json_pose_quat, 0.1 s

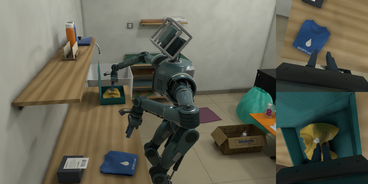R 434 -543 63, 22 36 -91, 0 -93 -37, 7. L 357 288 158, 34 0 -94, -1 -100 0, 28. Base. Camera 438 1266 866, -13 -90 -42, -99 14 0
{"right": {"position": [0.434, -0.543, 0.063], "rotation": [0.186, -0.976, 0.022, -0.108], "gripper": 0.007}, "left": {"position": [0.357, 0.288, 0.158], "rotation": [0.000, -0.985, 0.006, -0.173], "gripper": 0.028}, "base": [0.000, 0.000, 0.000]}

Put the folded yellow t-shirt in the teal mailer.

{"right": {"position": [0.435, -0.546, 0.053], "rotation": [0.161, -0.981, 0.019, -0.108]}}
